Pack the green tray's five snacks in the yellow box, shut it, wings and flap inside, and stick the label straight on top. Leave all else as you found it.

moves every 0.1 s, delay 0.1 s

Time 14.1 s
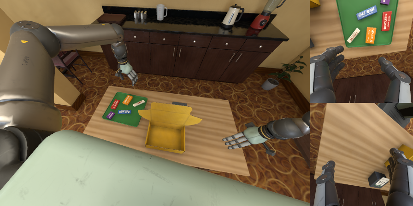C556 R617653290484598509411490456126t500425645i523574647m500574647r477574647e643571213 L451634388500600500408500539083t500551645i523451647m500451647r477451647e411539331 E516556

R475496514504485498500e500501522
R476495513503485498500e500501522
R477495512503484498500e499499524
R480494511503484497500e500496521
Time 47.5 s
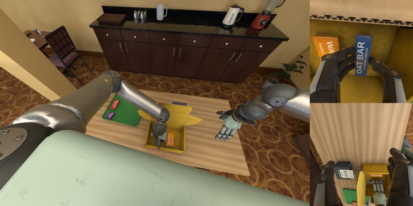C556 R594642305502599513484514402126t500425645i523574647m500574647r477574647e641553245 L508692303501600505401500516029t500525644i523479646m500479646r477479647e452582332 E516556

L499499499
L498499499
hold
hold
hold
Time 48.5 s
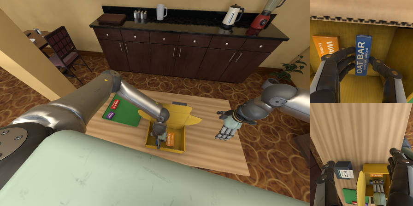C556 R594642305502599513484514402126t500425645i523574647m500574647r477574647e641553245 L507691303501600505401500516032t500527645i523477647m500478647r477478647e452582332 E516556

L499496500t500501500i500499500m500499500r500499500
L499485500t500504500i500495500m500495500r500495500
L498473499t500509500i500491500m500491500r500490500
L498459499t500512500i500488500m500488500r500488500e499475508
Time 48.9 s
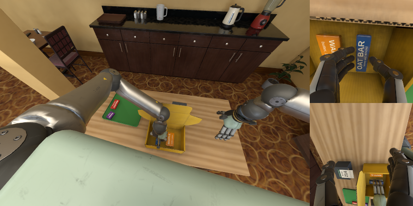C556 R594642305502599513484514402126t500425645i523574647m500574647r477574647e641553245 L507687303501600505401500516037t500529645i523475647m500475647r477475647e451581332 E516556

L495453500t500511500i500489500m500488500r500488500e498469509
L482457503t500507500
L464469506t500503500
L450481510499501500500i500498500
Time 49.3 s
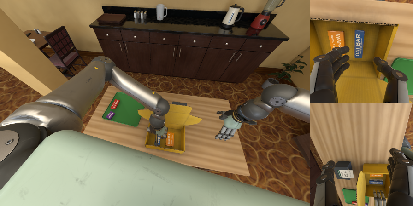C556 R594642305502599513484513402126t500425645i523574647m500574647r477574647e641553245 L502669304501600505401500516060t500540645i523463647m500462647r477463647e447569336 E516556

L443492511
L441497513499501501500e435488488
L442499515e433487482
L446501519500501500500e435488475
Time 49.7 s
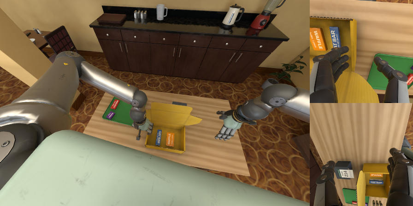C556 R594642305502599513484514402126t500425645i523574647m500574647r477574647e642554245 L479666309501600504402500518061t500540645i523462647m500462647r477462647e421563334 E516556

L446503523
L449504528
L451506532499501500500
L453508535
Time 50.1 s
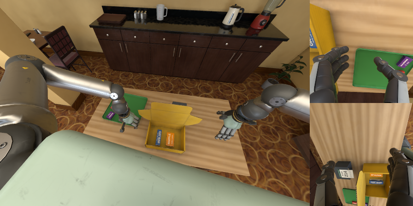C556 R594642306502599513484514402126t500425645i523574647m500574647r477574647e642553245 L456667320501600503402500518061t500540645i523462647m500462647r477462647e393558321 E516556

L455510538
L459511540500501501500e486497487
L461511541e494498494
L462511543e499499499
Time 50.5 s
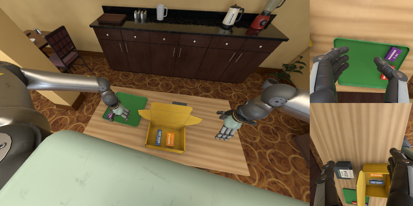C556 R595642306502599513484514402126t500425645i523574647m500574647r477574647e642553245 L436672337501600502402500520061t500540645i523462647m500462647r477462647e382557310 E516556

L462512544e503500503
L465511545500501500500
L466512546
L470512548500502500500
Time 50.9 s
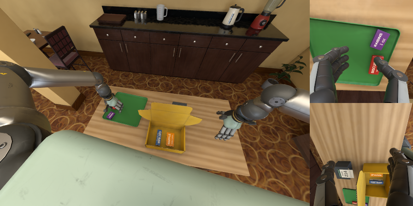C556 R594642306502599513484514402126t500425645i523574647m500574647r477574647e642554245 L420678357501600501402501521061t500540645i523462647m500462647r477462647e383557311 E516556

L474511546500502501500
L483507537500502501500
L489505526
L495502513
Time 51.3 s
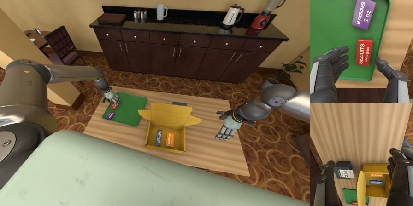C556 R594642305502599513484513402126t500425645i523574647m500574647r477574647e642554245 L410682374500600500403501524061t500540645i523462647m500462647r477462647e392561318 E516556

hold
hold
hold
hold
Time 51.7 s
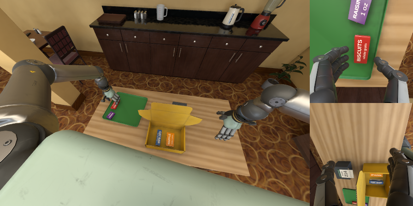C556 R594642305502599513484514402126t500425645i523574647m500574647r477574647e642554245 L410683377500600500403500523061t500540645i523462647m500462647r477462647e394563320 E516556

L500499499
hold
hold
hold
L500510499t500501500i500499500
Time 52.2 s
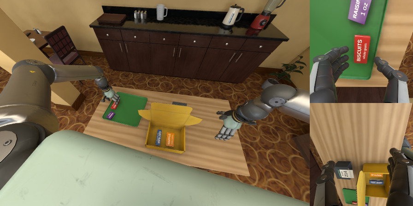C556 R594642305502599513484513402126t500425645i523574647m500574647r477574647e642554245 L409683377500600500403500523061t500540645i523462647m500462647r477462647e394563320 E516556

L500520500
L500522500
L501518500
L500516499
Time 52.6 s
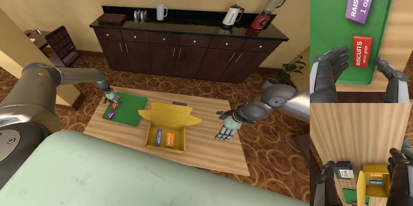C556 R594642305502599513484514402126t500425645i523574647m500574647r477574647e642554245 L409690377500600500403500523061t500540645i523461647m500462647r477462647e397567322 E516556

L500513498
L500507498
L500502499
hold
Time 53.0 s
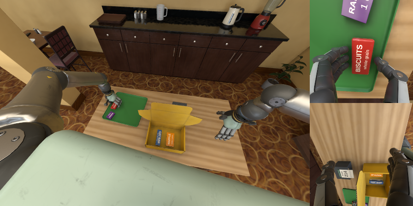C556 R594642305502599513484514402126t500425645i523574647m500574647r477574647e642554245 L409695377500600500403500523061t500540645i523461647m500462647r477462647e400571322 E516556

hold
Lt500499500i500502500m500502500r500502500
Lt500495500i500505500m500505500r500505500
hold
Lt500495500i500505500m500505500r500505500
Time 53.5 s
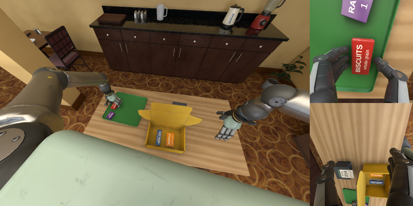C556 R594642305502599513484514402126t500425645i523574647m500574647r477574647e642554245 L409696377500600500403500523058t500539645i523463647m500463647r477463647e400571322 E516556

Lt500495500i500505500m500505500r500506500
Lt500495500i500505500m500505500r500506500
Lt500495500i500505500m500505500r500506500
Lt500498500i500506500m500505500r500506499
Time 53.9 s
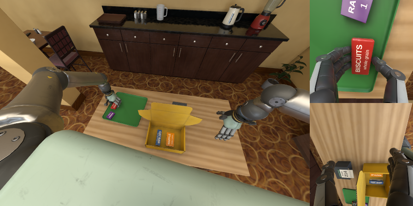C556 R594642305502599513484514402126t500425645i523574647m500574647r477574647e642554245 L409696377500600500403500523047t500534645i523469647m500469647r477469647e400571322 E516556

Lt500497499i500502499m500502499r500503499
Lt500489498i500505499m500505499r500506499
Lt500481495i500508498m500508498r500508498
Lt500478494i500509498m500509498r500510498
Li500510498m500510498r500511497
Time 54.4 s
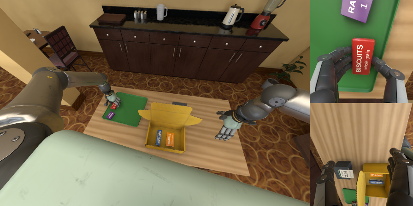C556 R594642305502599513484514402126t500425645i523574647m500574647r477574647e642554245 L409696377500600500403500523043t500532645i523471647m500471647r477471647e400571322 E516556

Li500511497r500512497
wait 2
L501485496e495488501
L505471492
L514468478500499500500
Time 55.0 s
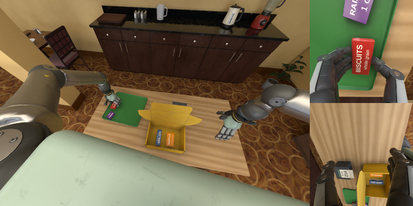C556 R594642305502599513484513402126t500425645i523574647m500574647r477574647e642553244 L410691376500600500403500523043t500531645i523471646m500471647r477471647e399569322 E516556

L524475463
L530479454500499500500
L533482451
L535484451e487493489
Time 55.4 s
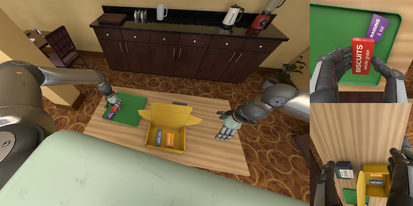C556 R594642305502599513484514402126t500425645i523574647m500574647r477574647e642553245 L421681361500600501402499522043t500531645i523471646m500471647r477471647e388560316 E516556

L534485451500499499500e493493494
L535484451
L536484453
L539485453500500500500
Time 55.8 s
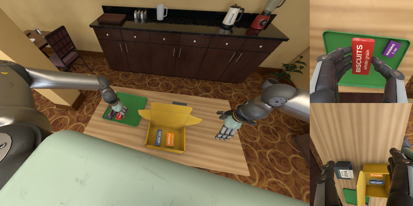C556 R594642305502599513484513402126t500425645i523574647m500574647r477574647e642553245 L436674340500600502402500521043t500531645i523471646m500471647r477471647e383557312 E516556

L540486455500499500500
L543486458
L545486461e534503527
L549487464500499500500e545503533
